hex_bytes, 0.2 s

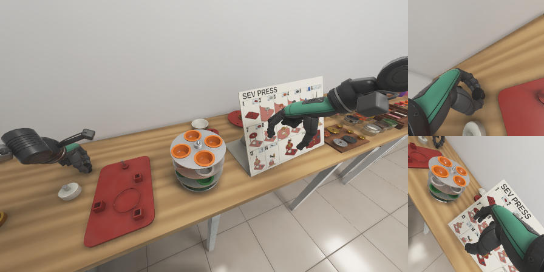R 236 258 296, 0 100 0, -72 0 70, 64, tips 15 8 125, 23 86 125, 6 86 126, -10 40 66, -22 39 59. L -436 405 311, 0 100 0, 57 0 -82, 26, tips 15 -27 124, 23 -68 125, 5 -68 125, -10 -40 62, -21 -39 56. Base. Head 0 32. Camera 436, 0 64 77, 100 0 0

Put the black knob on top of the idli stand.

80080080080080080057280080080080080080080080080080080080080080080080B8067797FF8007E4E098008008008008008008008008008018017E0800800800800800800800800
